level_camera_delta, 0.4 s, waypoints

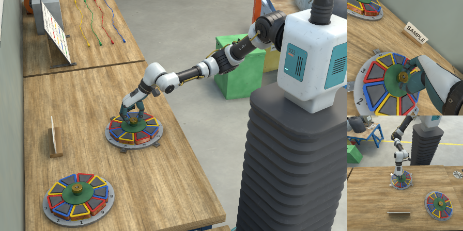R -171 1028 1464, 1 100 0, -98 1 -22, 28, tips 15 25 124, 24 68 126, 6 68 125, -10 42 56, -22 42 51. Base. Camera 1093, 0 57 82, 100 0 0

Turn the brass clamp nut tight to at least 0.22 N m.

R500499500501596500485t503518495i498487497m500491497r500500500l500500500 B500500500
